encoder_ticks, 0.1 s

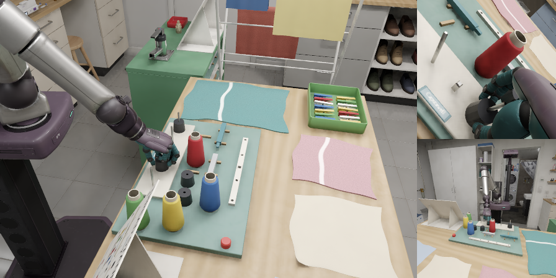R joints 59 32 43 124 45 -1 -79, 475 -88 938, 0 1 -100, 99 14 0, 32, tips 15 24 124, 24 70 125, 5 70 125, -10 42 56, -22 41 51. Torso joints 714. Base. Camera 621 -857 1637, 0 78 -62, 100 1 1
2716,2418,2534,3460,2556,2037,1144,32,15,24,124,24,70,125,5,70,125,-10,42,56,-22,41,51,714,0,0,2048

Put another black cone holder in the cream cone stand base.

2714,2405,2529,3458,2559,2054,1149,18,15,25,124,24,70,125,6,70,125,-10,43,56,-21,41,51,714,0,0,2048
